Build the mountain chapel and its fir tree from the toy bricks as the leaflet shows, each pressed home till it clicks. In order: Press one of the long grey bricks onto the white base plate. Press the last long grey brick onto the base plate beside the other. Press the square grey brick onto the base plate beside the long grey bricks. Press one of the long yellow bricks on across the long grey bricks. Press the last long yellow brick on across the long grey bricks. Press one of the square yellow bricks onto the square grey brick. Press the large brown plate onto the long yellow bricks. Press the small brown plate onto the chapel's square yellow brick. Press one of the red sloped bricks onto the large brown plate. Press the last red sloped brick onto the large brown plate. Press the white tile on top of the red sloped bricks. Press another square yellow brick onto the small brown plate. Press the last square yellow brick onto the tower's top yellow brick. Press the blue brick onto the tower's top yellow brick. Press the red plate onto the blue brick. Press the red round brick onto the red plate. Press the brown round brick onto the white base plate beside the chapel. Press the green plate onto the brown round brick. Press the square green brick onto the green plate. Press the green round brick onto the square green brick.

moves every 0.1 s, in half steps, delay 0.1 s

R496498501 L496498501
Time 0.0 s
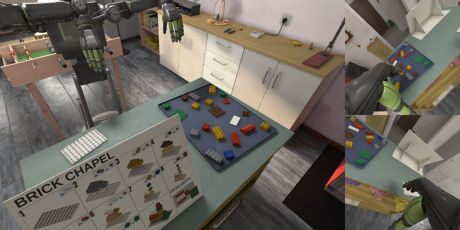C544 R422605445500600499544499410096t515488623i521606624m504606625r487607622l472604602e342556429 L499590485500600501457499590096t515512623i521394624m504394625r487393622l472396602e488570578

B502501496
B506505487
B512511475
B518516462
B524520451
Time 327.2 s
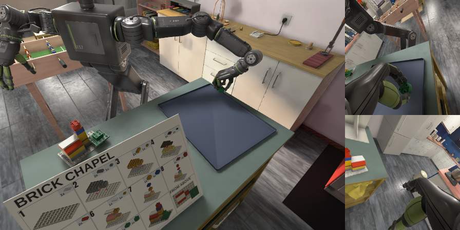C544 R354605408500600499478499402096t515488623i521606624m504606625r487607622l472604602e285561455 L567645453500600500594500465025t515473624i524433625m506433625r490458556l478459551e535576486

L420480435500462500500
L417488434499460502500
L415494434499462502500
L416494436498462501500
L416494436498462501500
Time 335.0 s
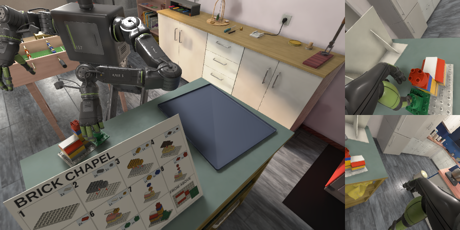C544 R354605407500600500478500402096t515488623i521606624m504606625r487607622l472604602e285561455 L427639368501600497487503599038t516481625i523428625m506428625r490460566l478461560e499599407

L501504502
L501512502
L501518502
L501518502
L501522502
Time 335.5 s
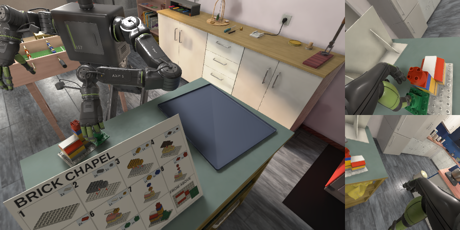C544 R354605408500600499478499402096t515488623i521606624m504606625r487607622l472604602e285561455 L426641368501600496487504599037t515480624i523428625m506428625r490460566l478461560e499600407

L502526501
hold
hold
hold
L504510501t502501501
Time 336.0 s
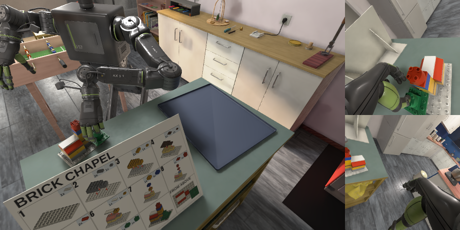C544 R354605408500600499478499402096t515488623i521606624m504606625r487607622l472604602e285561455 L426641369500600497487503599036t514479624i523428625m506428625r490460566l478461560e499601407

L504492501
L502470499t501501501e500482494
L502446501
L514426504t499500500
L530420502
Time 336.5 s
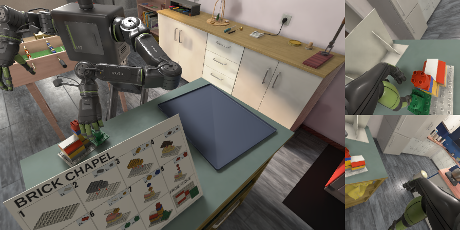C544 R354605407500600500478500402096t515488623i521606624m504606625r487607622l472604602e285561455 L427635368501600497487503599037t516480625i523428625m506428625r490460566l478461560e499597406

L556434499
L578452497t500506500i500494500m500494500
L588464496t500511500i500488500m500488500
L586470497
L568478498
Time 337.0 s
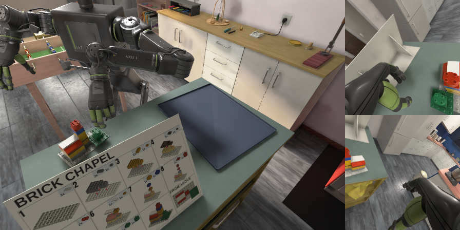C544 R354605408500600499478499402096t515488623i521606624m504606625r487607622l472604602e285561455 L443620367501600497487503599047t515484625i523422625m506422625r490460566l478461560e512589414

L545484498
L523492500
L506496500
hold
hold
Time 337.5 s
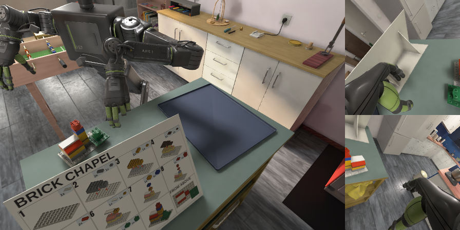C544 R354605408500600500478499402096t515488623i521606624m504606625r487607622l472604602e285561455 L454617366501600497487503599060t515490625i523416625m506416625r490460566l478461560e520587423

hold
hold
hold
L497498503
hold
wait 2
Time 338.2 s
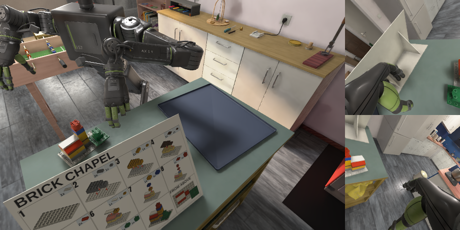C544 R354605408500600499478499402096t515488623i521606624m504606625r487607622l472604602e285561455 L454617366501600497487503599060t515490625i523416625m506416625r490460566l478461560e519587422

hold
hold
hold
hold
hold
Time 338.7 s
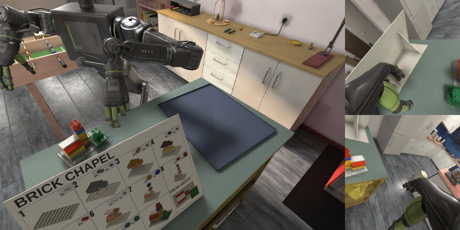C544 R354605408500600499478499402096t515488623i521606624m504606625r487607622l472604602e285561455 L454617366501600497487503599060t515490625i523416625m506416625r490460566l478461560e519587422

hold
hold
hold
hold
hold
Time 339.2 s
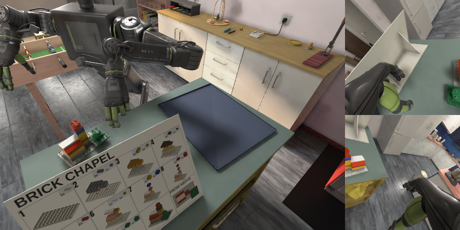C544 R354605408500600499478499402096t515488623i521606624m504606625r487607622l472604602e285561455 L454617366501600497487503599060t515490625i523416625m506416625r490460566l478461560e519587422

done
